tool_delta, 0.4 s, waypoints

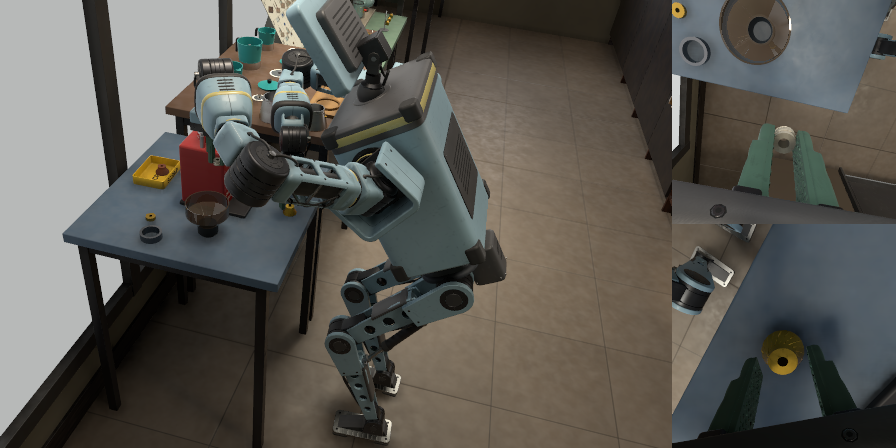R -38 1042 1499, 0 100 -1, -85 0 -52, 40. L -207 779 1281, 0 100 -1, 97 0 -23, 18. Base. Camera 1837, 5 59 80, 100 -9 0

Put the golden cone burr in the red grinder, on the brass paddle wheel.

R500500506500500500500 L500500500500500500482
